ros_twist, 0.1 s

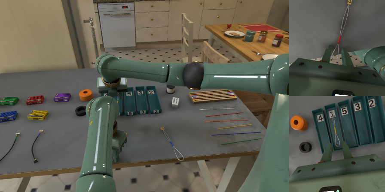R 663 -239 91, 27 -33 -90, -78 -63 0, 30. L 519 -40 12, 0 0 -100, -97 -23 0, 30. Camera 191 228 556, 46 -67 -58, -83 -56 -2

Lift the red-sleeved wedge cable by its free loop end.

right_twist: {linear: {x: 0.000, y: 0.000, z: 0.000}, angular: {x: 0.00, y: 0.00, z: 0.00}}
right_gripper: {position: 0.030}
left_twist: {linear: {x: 0.000, y: 0.000, z: 0.000}, angular: {x: 0.00, y: 0.00, z: 0.00}}
left_gripper: {position: 0.030}
